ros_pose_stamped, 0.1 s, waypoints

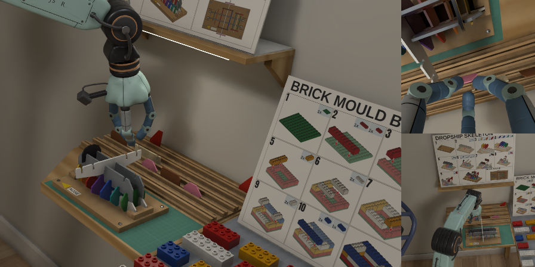R 553 76 862, 17 11 -98, 32 94 16, 15, tips 0 -16 146, 13 8 147, -13 8 147. Base. Camera 338 -958 1322, 31 87 -39, 95 -29 10
pose: {position: {x: 0.5533, y: 0.0757, z: 0.8620}, orientation: {x: 0.167, y: 0.981, z: 0.067, w: 0.075}}
gripper: {position: 0.0155}
thumb: {thumb_x: 0.0000, thumb_y: -0.0158, thumb_z: 0.1464}
index: {index_x: 0.0135, index_y: 0.0082, index_z: 0.1469}
middle: {middle_x: -0.0133, middle_y: 0.0082, middle_z: 0.1469}
base: {forward: 0.0000, left: 0.0000, turn_left: 0.000}

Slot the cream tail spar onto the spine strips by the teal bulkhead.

pose: {position: {x: 0.5688, y: 0.0918, z: 0.8520}, orientation: {x: 0.245, y: 0.962, z: 0.087, w: 0.084}}
gripper: {position: 0.0166}
thumb: {thumb_x: 0.0000, thumb_y: -0.0161, thumb_z: 0.1465}
index: {index_x: 0.0129, index_y: 0.0082, index_z: 0.1461}
middle: {middle_x: -0.0128, middle_y: 0.0082, middle_z: 0.1461}
base: {forward: -0.0004, left: 0.0003, turn_left: 0.000}
